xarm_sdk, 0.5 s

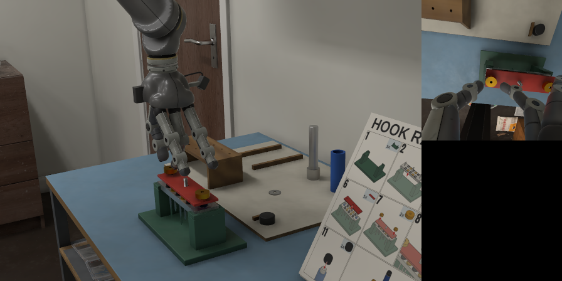R 493 -106 144, 0 0 -100, -2 -100 0, 34, tips 0 -30 176, 30 124 157, 0 28 178, -30 125 157. Base. Camera -24 -1138 540, 49 82 -31, 85 -53 -5
arm.set_servo_cartesian([492.5, -105.8, 144.3, -179.9, 0.2, -1.2])
arm.set_gripper_position(191)
arm.move_thumb(0.0, -29.6, 175.9)
arm.move_index(30.3, 124.4, 157.3)
arm.move_middle(0.0, 27.9, 178.0)
arm.move_ring(-30.3, 124.7, 157.0)
base.move(0.0, 0.0, 0.0)

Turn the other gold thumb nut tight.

arm.set_servo_cartesian([492.7, -105.3, 144.6, -179.9, 0.1, 63.3])
arm.set_gripper_position(194)
arm.move_thumb(0.0, -30.0, 175.6)
arm.move_index(30.3, 124.5, 157.5)
arm.move_middle(0.0, 28.4, 178.4)
arm.move_ring(-30.3, 124.2, 157.9)
base.move(0.0, -0.1, 0.0)
